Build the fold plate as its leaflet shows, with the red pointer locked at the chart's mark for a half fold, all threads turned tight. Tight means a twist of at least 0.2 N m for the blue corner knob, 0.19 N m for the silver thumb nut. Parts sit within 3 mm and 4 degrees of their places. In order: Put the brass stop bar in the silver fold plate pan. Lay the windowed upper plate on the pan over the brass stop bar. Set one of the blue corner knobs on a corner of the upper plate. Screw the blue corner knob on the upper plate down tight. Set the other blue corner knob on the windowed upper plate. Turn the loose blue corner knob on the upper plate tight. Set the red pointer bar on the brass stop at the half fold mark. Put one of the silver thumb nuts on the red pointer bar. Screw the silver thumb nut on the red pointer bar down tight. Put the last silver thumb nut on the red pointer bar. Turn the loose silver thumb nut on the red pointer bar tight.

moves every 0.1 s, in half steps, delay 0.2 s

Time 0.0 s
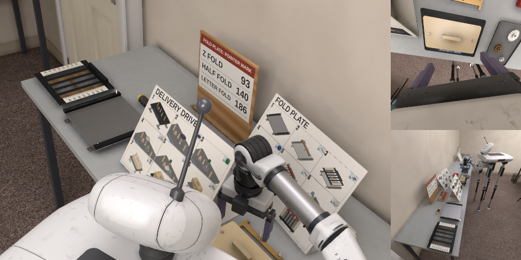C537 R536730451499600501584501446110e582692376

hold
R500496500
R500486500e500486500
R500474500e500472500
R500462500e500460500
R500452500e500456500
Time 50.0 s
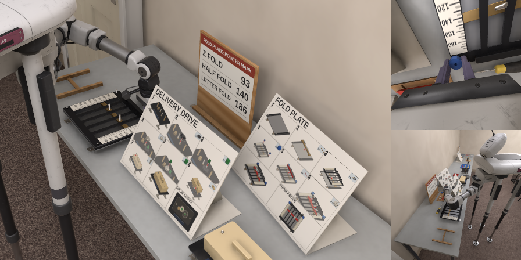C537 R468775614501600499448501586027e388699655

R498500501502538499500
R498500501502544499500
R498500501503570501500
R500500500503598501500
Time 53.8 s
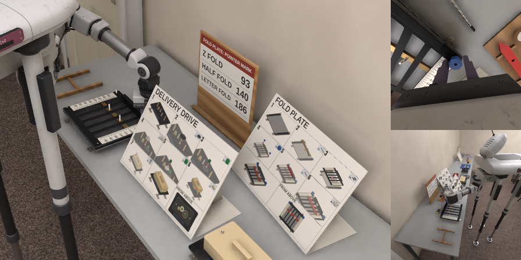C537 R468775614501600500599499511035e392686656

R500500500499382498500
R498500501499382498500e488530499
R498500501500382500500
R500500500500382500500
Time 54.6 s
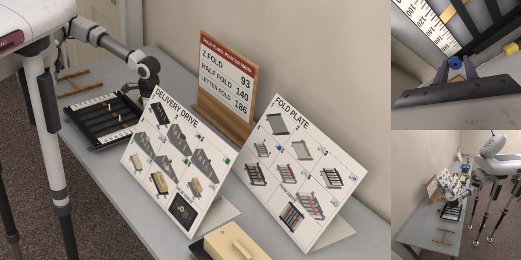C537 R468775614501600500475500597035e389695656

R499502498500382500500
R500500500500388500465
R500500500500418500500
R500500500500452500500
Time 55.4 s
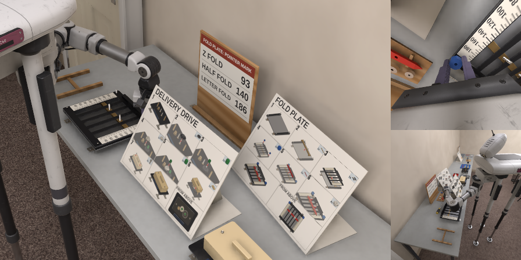C537 R468775614500600500400500505027e387705655

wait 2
R498500501500548500500
R500500500500596500500
R500500500500618500500e506474503
R500500500500618500500
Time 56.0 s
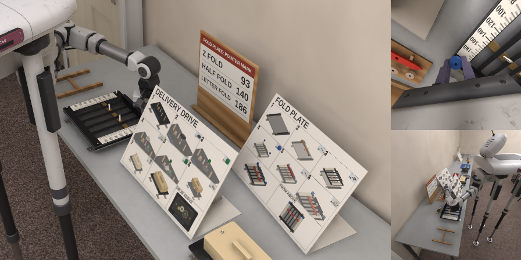C537 R468775614501600500401501517027e387704655

R500500500502618499500
R498500501502618499500
R498500501500618500500
R500500500502620499500
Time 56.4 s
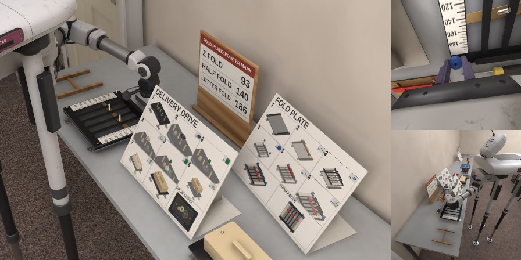C537 R468775614501600500447501585027e389698655

R500500500502620499500
R500500500502618499500
R500500500502618499500
R500500500502620499500
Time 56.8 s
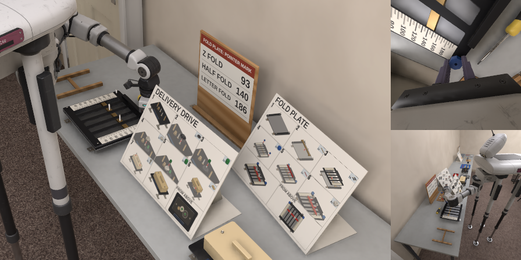C537 R468775614501600499530500595027e390692656

R501500502502620499500e506482499
R501500502502618499500
R501500502502618499500
R501500502502618499500
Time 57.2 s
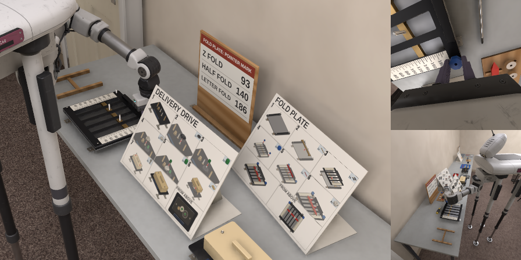C537 R468775614501600499592500540027e392687656

R501500502502618499500
R501500502502620499500
R501500502502620499500
R501500502502618499500
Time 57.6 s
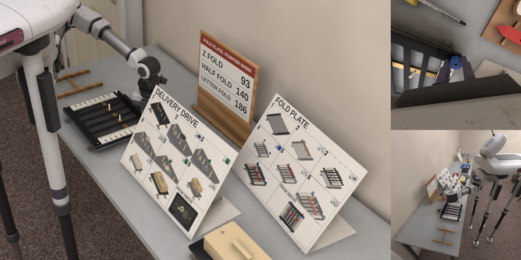C537 R467775614501600499585499448027e394681655

R501500502502618499500
R503500501502614499510
R503500501502584499508
R503500501502548499500
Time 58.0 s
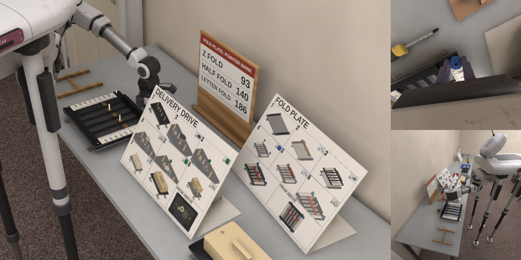C537 R467775614501600499526499404027e395678655

R503500501502520499500
R500500500
hold
hold
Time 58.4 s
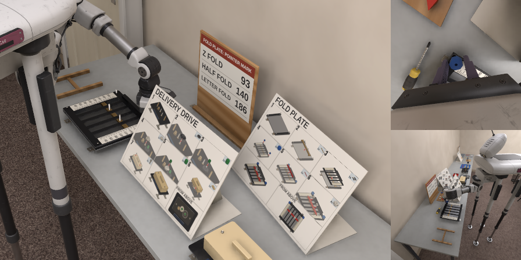C537 R468775614501600499484499401035e396677654

hold
hold
R500500500500454500500e496510502
R500500500500406500500
R500500500499384498500
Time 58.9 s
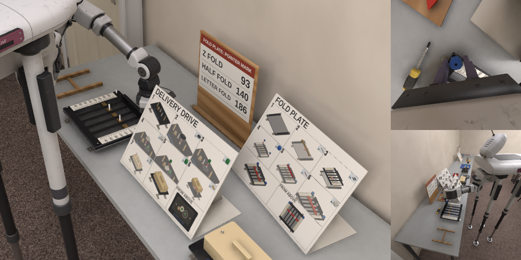C537 R468775614501600500484500401035e396677654

R500500500499384498500
R500500500498384501500e488524504
R500502500498384501500
R500502500500384500500
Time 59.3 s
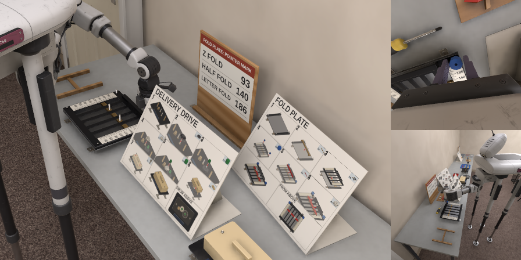C537 R468775614501600500555499417035e394680655

R500500500500384500500
R500500500499382498500
R500500500499382498500
R500500500500384500500e492522502
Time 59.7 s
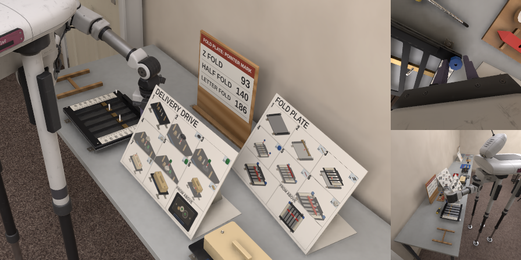C537 R468775614501600499600499496035e392685655

R499500498500384500500
R500500500500384500500
R500500500500384500500
R498500501500384500500
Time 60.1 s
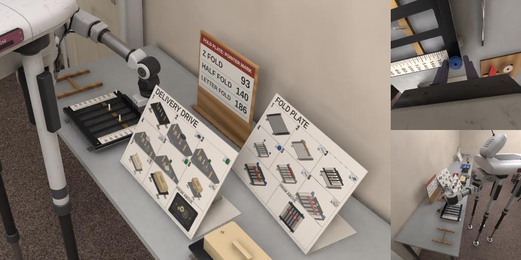C537 R468775614501600500576499564035e391688656

R500500500500384500500e487534500
R500500500499384498500
R500502500500382500500
R500502500500382500500
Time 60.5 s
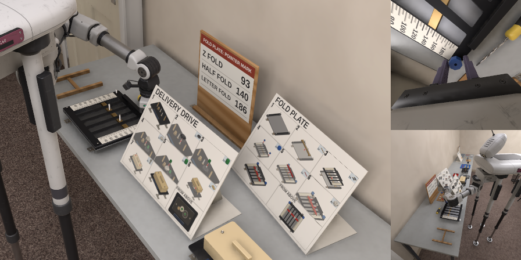C537 R468775614501600500493500600035e389695656

R500500500500384500500
R500500500500384500500
R498500501500384500500
R500500500500384500500
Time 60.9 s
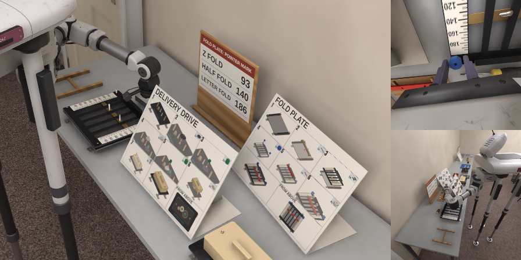C537 R468775614501600500427501569035e388700655

R500500500500384500500
R500500500500384500500
R499502498500388500465
R500500500500418500500
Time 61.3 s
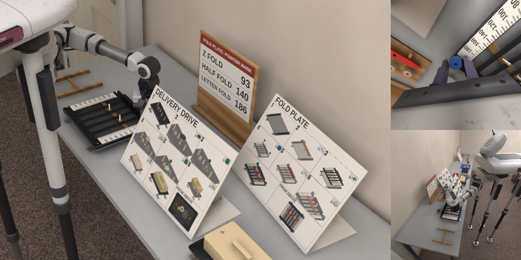C537 R468775614501600500400501492035e386706654

R500500500500452500500
R500500500500480500500
hold
hold
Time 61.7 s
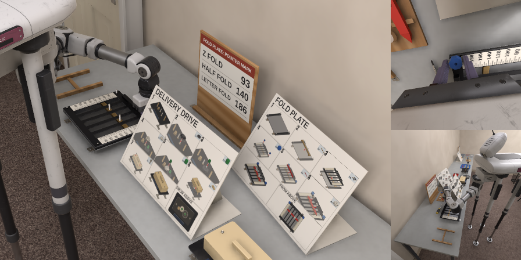C537 R468775614501600500424500435027e385712653

hold
hold
R499500498500546500500
R500500500500592500500
R499500498501614502500
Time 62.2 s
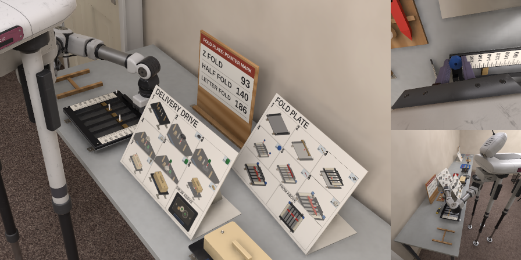C537 R468775614501600500423500437027e385712653

R499500498501618502500
R499500498501618502500
R499500498501618502500
R499500498501616502500
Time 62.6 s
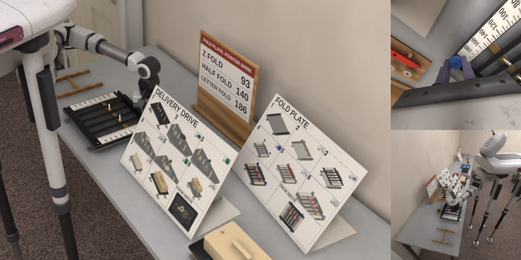C537 R468775614501600499401501513027e387704655

R499500498501616502500
R497500499503616501500
R497500499502618499500
R497500499503618501500
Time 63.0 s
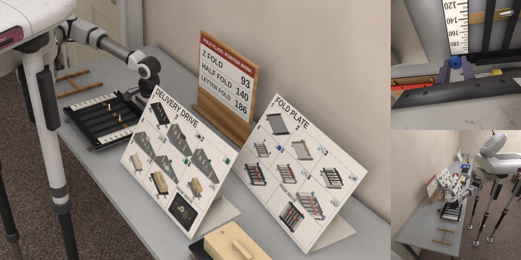C537 R468775614501600499443501582027e389697655

R498500501503616501500e505478502
R498500501502616499500
R498500501502616499500
R498500501502618499500
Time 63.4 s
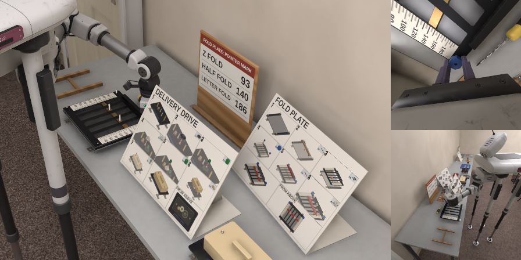C537 R468775614501600499523501597027e391691656

R498500501502618499500
R499500503502616499500
R499500503502616499500
R499500503502616499500
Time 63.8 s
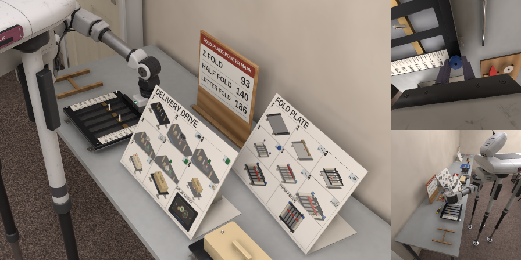C537 R468775614500600499588500548027e392686656

R501500502501616497500
R501500502501616497500
R502500504501618497500
R502500504501616497500
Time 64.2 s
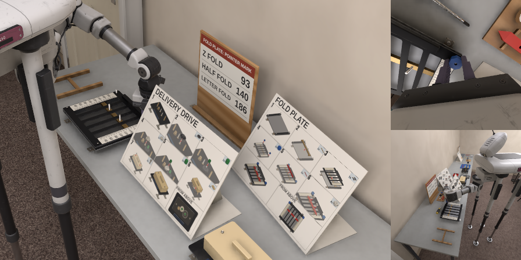C537 R467775614500600499594500467027e395681655

R502500504501616497500e501490497
R503500501499616498500
R503500501500610500510
R503500501500582500508
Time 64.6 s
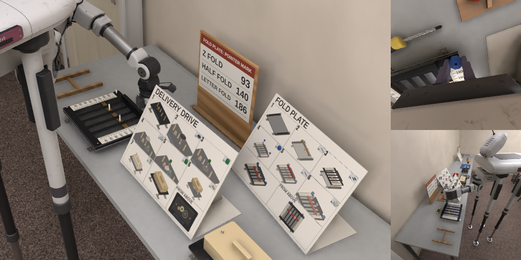C537 R467775614500600499538499408027e396677655

R503500501499548498500
R503500501500520500500
R500500500500506500500
R500500500
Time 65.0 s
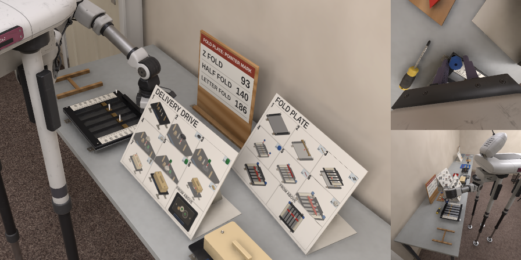C537 R468775614501600499488499401035e397675654

hold
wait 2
R500500500500452500500
R500500500500404500500
R500500500500382500500
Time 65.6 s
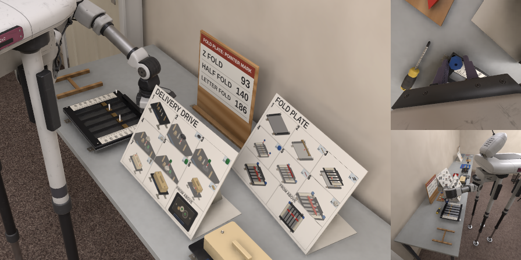C537 R467775614501600499487499401035e397675654

R500500500500382500500
R500500500500382500500e487524505
R500500500499380498500
R500500500499380498500
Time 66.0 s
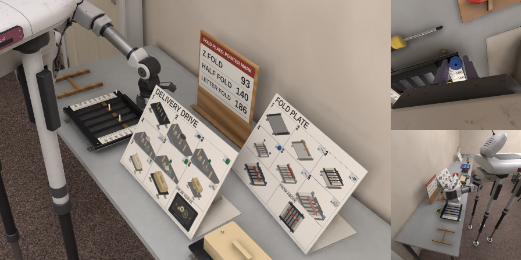C537 R468775614501600500559499419035e396678655

R500500500500382500500
R500500500500382500500
R500502500500380500500
R500500500499380498500
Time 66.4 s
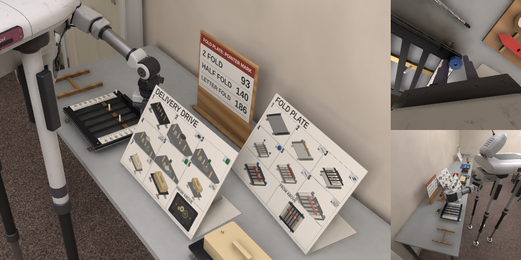C537 R468775614501600500600499492035e394682655

R498500501499382498500e485528501
R498500501500382500500
R500500500500380500500
R502500499500380500500
